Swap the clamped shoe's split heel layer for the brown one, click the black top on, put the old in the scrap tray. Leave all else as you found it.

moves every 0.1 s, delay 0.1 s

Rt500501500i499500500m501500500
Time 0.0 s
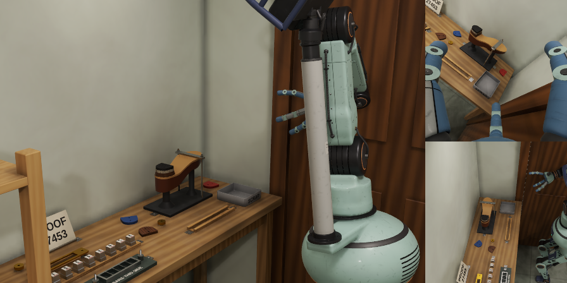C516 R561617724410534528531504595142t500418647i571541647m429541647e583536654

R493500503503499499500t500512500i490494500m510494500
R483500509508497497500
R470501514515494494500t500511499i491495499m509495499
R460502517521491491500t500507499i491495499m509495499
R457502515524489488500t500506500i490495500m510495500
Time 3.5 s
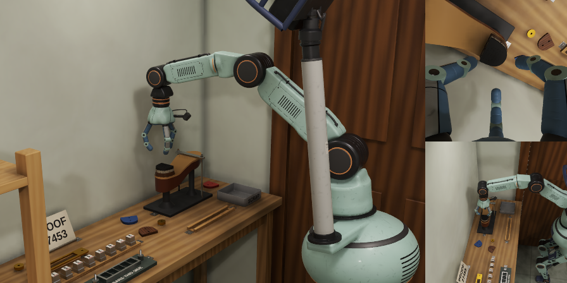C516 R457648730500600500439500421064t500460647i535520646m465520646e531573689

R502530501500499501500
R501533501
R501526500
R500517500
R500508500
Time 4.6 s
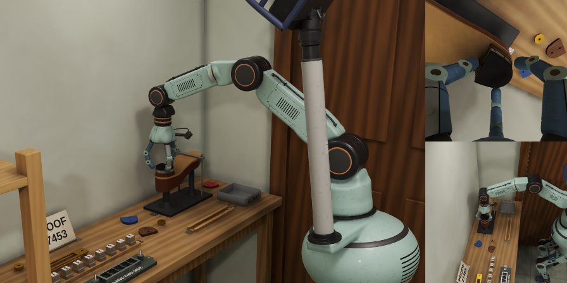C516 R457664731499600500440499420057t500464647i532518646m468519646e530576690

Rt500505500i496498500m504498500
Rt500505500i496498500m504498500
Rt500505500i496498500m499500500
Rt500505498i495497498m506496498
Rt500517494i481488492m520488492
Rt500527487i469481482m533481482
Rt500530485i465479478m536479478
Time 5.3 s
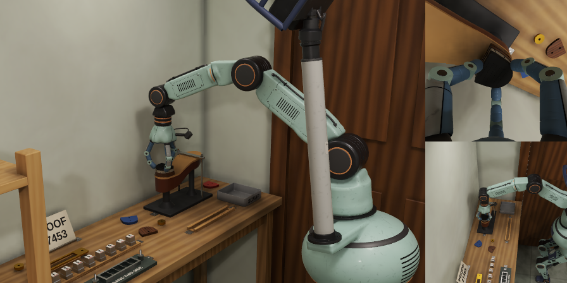C516 R457664731499600500440499420046t500470647i527516646m472516646e530576690

R500496500i466480479
R500493500m534479479
R500489500
R501485499
R500486499
R499486500
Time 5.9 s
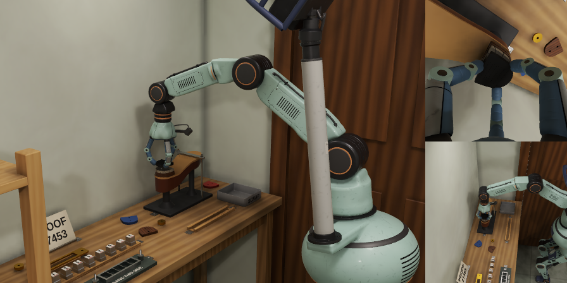C516 R458660731499600500440499420045t500471646i526516646m473517646e531574690

R500491500
hold
hold
R500500501
R500499499t500526488i469481482m531480482
R502493492t500521491i475485487m525483487
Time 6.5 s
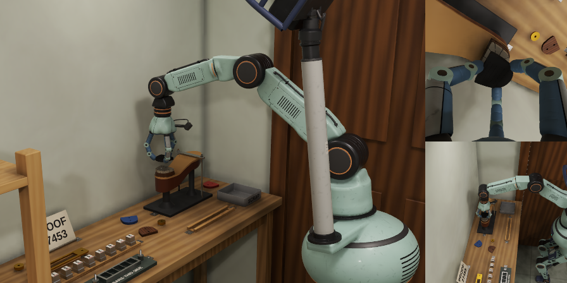C516 R457656731499600500440499420045t500471646i526516646m473517646e531573689

R504488482t500517493i479487490m521486490
R506498468t500515495i482489493m518487493
R508511457t500513496i485490494m515489494
R509520454t500512496i486492495m514490495
R509524455t500511496i488492495m513492495
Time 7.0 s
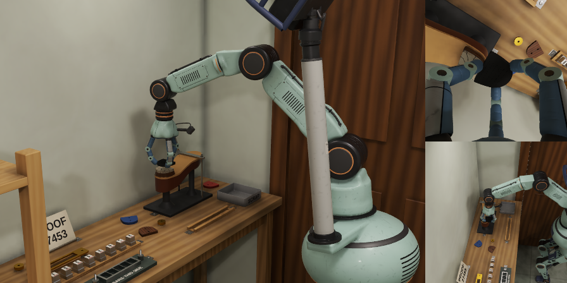C516 R460657715499600500440500420046t500470647i526516646m472516646e535566683

R509527457i489493496
R509529456t500510497m512493496
R508530457i490494497m511493496
R508531458
R508533460
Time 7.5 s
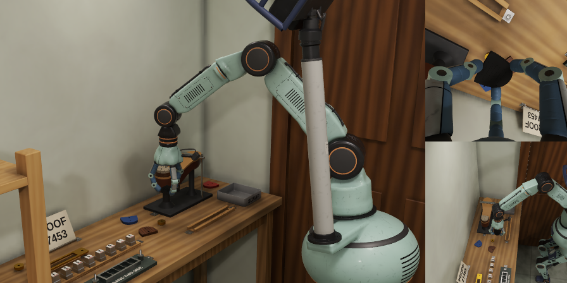C516 R465675689499600500440500420047t500470647i527516646m472516646e534562672

R508533461
R507534462t500509497i490494496m510493496
R507537463500500499500
R506536470
R505534478i491494497
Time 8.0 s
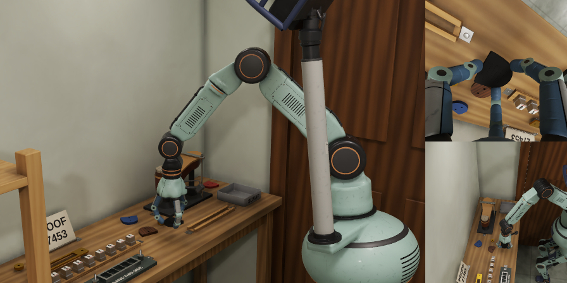C516 R469692670500600501440501420047t500470647i527516646m472516646e529565666

R502526489
R501517497t500507498i493495498m508495498
R500508500t500502499i498498499m503498499
Rt500499500i501501500m499501500
R500500500t500497500i503502500m497501500
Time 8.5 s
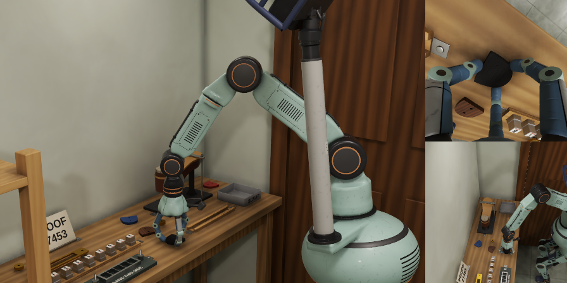C516 R470703666500600500440500420049t500468647i528516646m471517646e523572664

Rt500495500i504503500m496502500
Rt500491500i507504500m493504500
Rt500493500i505502500m496503500
Rt500496500
hold
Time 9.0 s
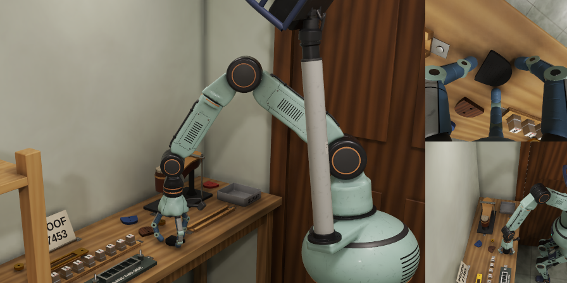C516 R470703666500600500440500420064t500460647i534520646m465520646e523572664

hold
R500489501
R499477505
R497469515
R495465526
R494465533
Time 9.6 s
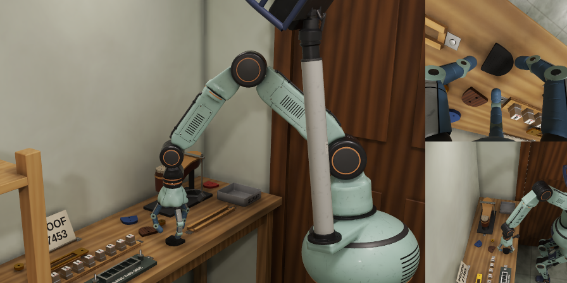C516 R469694669500600500440500420064t500460647i534520646m465520646e527567665

R493466536
R492468537
R492469538
R493471539
R492471540500500500500
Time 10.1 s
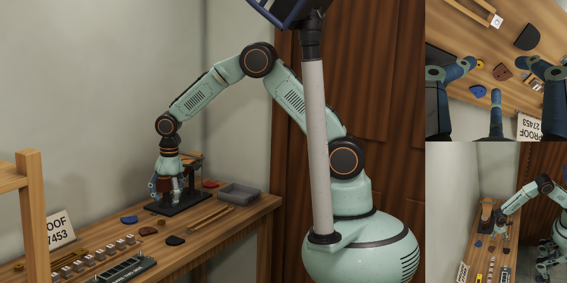C516 R465674690500600500440500420064t500460647i534520646m465520646e535562674

R492472540
R492474541
R492476542
R492478543
R491482544
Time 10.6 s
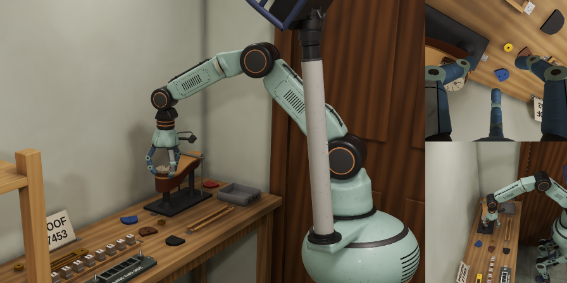C516 R461659713500600499440500420064t500460647i534520646m465520646e535566682

R491488543
R494501533
R496511520
R498509509
hold
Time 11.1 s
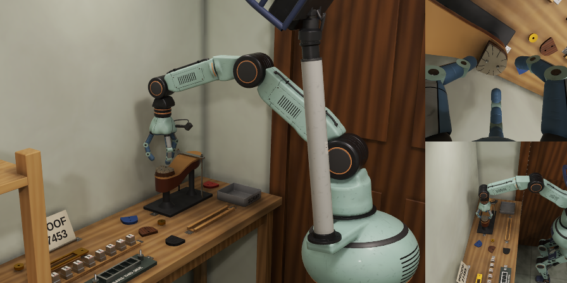C516 R458658731500600499440500420064t500460647i534520646m465520646e531574690

R500500500
hold
R499502500
R498510499
R497519498
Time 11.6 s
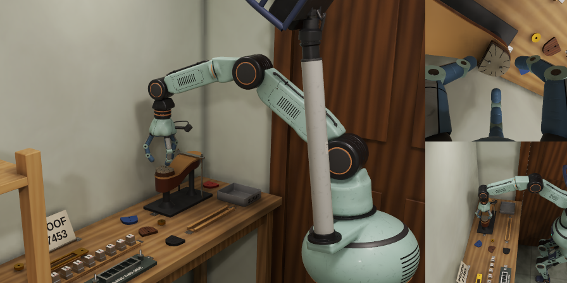C516 R458658731500600500440500420064t500460647i534520646m465520646e531574690

R498521498
R500516499
R501508500
hold
hold
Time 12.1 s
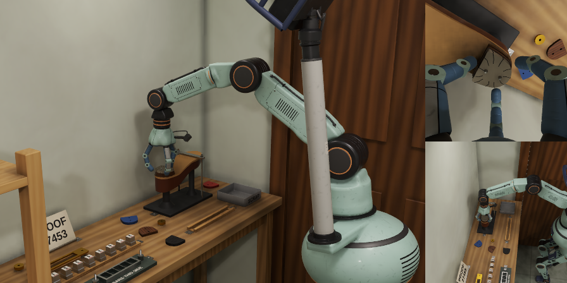C516 R457666730500600500440500420064t500460647i534520646m465520646e529577690

R499500500t500505500i496498500m504498500
hold
Rt500505500m504498500
Rt500505500i496498500m504497500
Rt500505500i496498500m504497500
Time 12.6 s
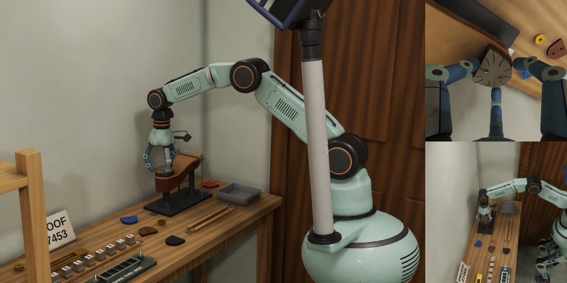C516 R457667730500600500440500420056t500465647i531518646m469518646e529577690

Rt500501500m504497500
Ri496498500m504498500
Rt500503499i499499500m501499500
Rt500507498i495497498m505497498
Rt500511497i491495497m509495497
hold
R500497500m509495497
R500493500i492494497
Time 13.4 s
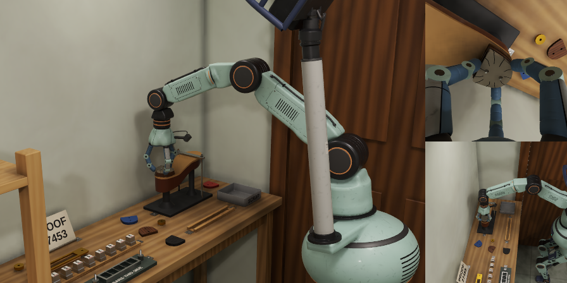C516 R457667730500600500440500420048t500467647i527516646m473516646e529577690

R500490500
R500488499
R500487499
R500487500
hold
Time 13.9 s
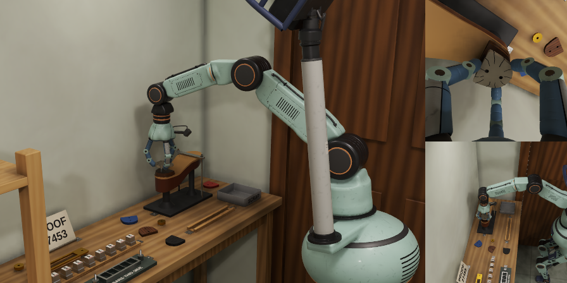C516 R457661730500600500440500420048t500468647i527516646m473516646e530575690

R500498500
hold
hold
R511495505
R524490510m508493497
R537486513
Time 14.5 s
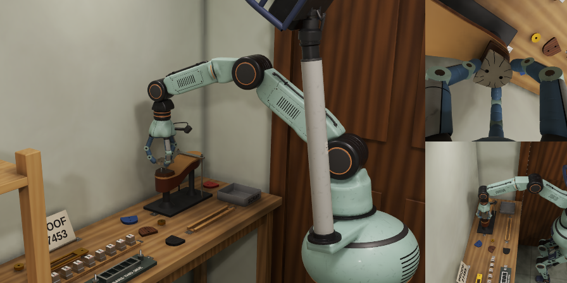C516 R459658731500600500440500420048t500468647i527516646m473516646e531573690

R545485516
R548486518
R549489518
R550493518
R550497519
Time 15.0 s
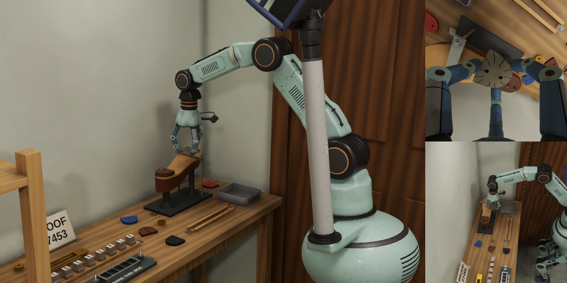C516 R483651740499600500440500420048t500468647i527516646m473516646e547559689

R549504519
R549510518
R546519517
R542527516
R534537513
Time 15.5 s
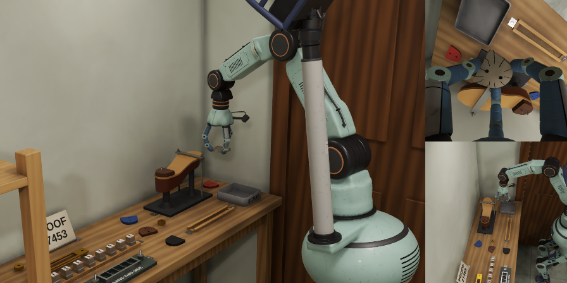C516 R512657750499600499440499420048t500468647i527516646m473515646e561553692

R527544510
R520549507
R513550504
R506542502
R502532501
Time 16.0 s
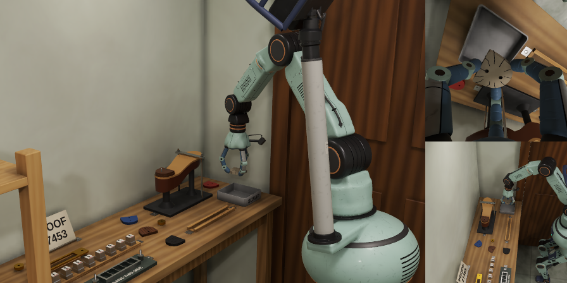C516 R524682754500600499440499420048t500468647i527516646m473515646e558561702

R501518500501500500500
hold
hold
hold
R499509499
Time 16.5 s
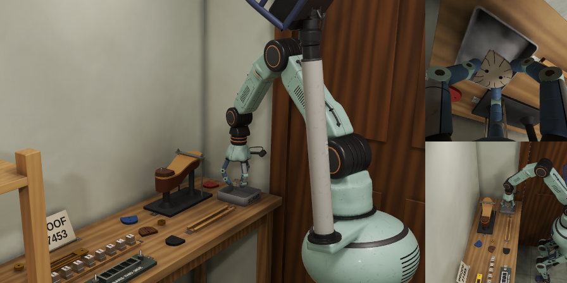C516 R525688754500600500440500420048t500468647i527516646m473515646e556563704

R499518498
R500524498
R500526499
R500521500
R500514500t500506498i494495498m506495498
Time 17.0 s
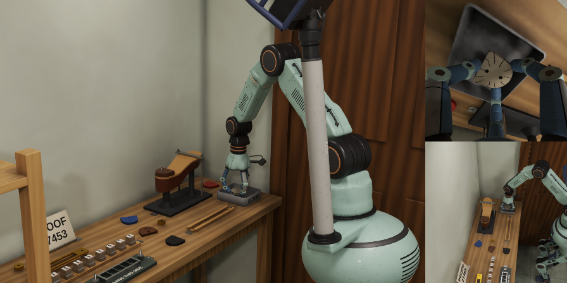C516 R524698754500600500440500420048t500468647i527516646m473515646e554568708

R500506500t500502499i498498499m502498499
R500502500t500499500i501501500m499501500
Rt500497500i503502500m497502500
Rt500496500i504502500m496502500
hold
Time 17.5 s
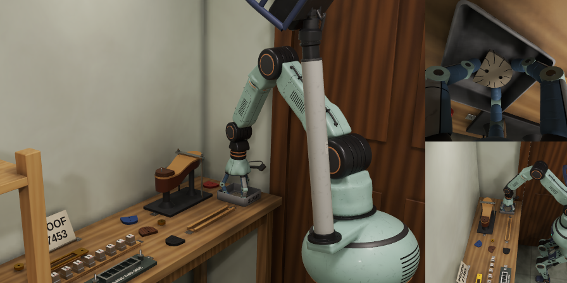C516 R524702754500600500440500420052t500466647i529517646m471517646e553570709

Rm497502500
hold
Ri501501500
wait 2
R500487500
R500472500501501501500t500498500i502501500m498501500
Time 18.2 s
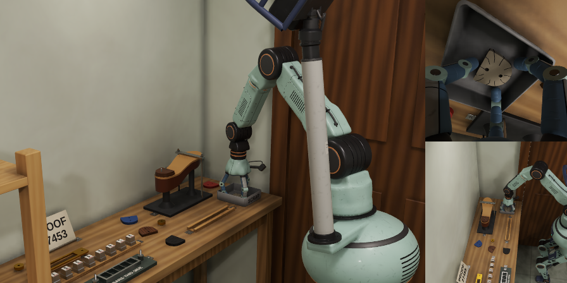C516 R524701754500600500440500420060t500462647i532519646m467519646e553570709

R499458499503505502500
R496449497506509504500
R490448494508512508500
R484450491509515510500
R477454487508517513500
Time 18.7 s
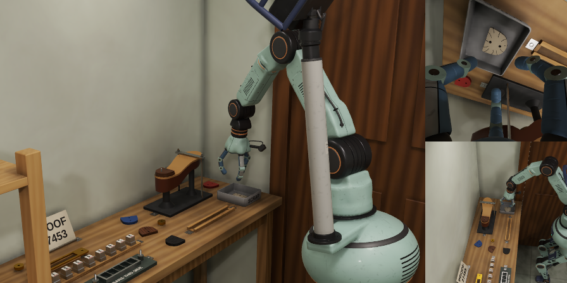C516 R521676752491599511428502430063t500460647i534520646m466520646e560556696

R471459484507518515500
R465465481505519517500
R461471477502519518500
R459477474498519519500
R457482472495519519500
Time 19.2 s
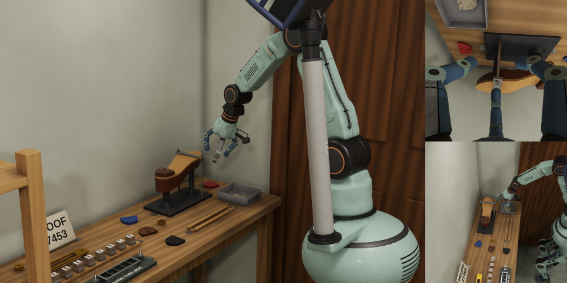C516 R500655741467590528410479463064t500460647i534520646m465520646e568544676

R457489470492519517500
R457493468490519516500
R457498466487519513500
R458503464484519510500
R459508462482519506500
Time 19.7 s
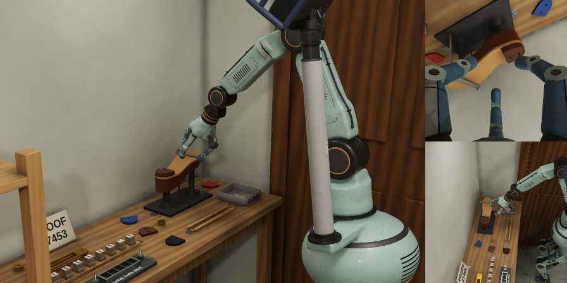C516 R476652723455585526412452504064t500460647i534520646m465520646e563545673

R462511461481519502500
R464516461480519499500
R467521462481519496500
R470526462482519492500
R473530462484518489500
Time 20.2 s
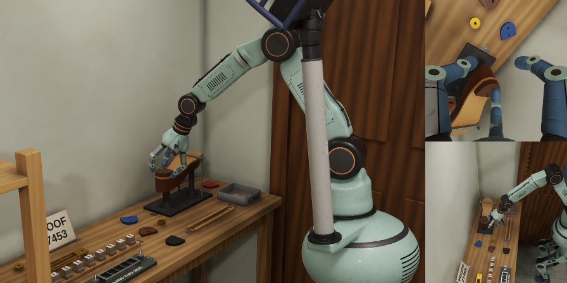C516 R457662702466594510421466551064t500460647i534520646m465520646e546553673

R476535465487518488500
R480540469490518486500
R485545475493517486500
R488547480496515487500
R493542488498512489500
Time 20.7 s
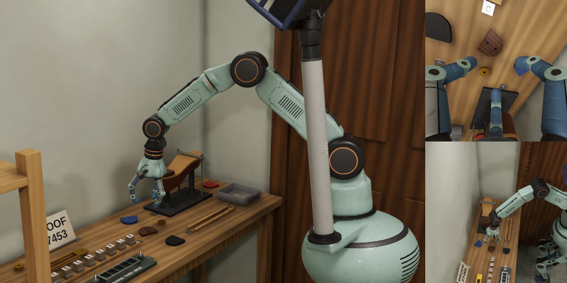C516 R447685686493600501438495578064t500460647i534520646m465520646e523574672

R497532495499508493500
R500518498499504497500
R500506500
hold
hold
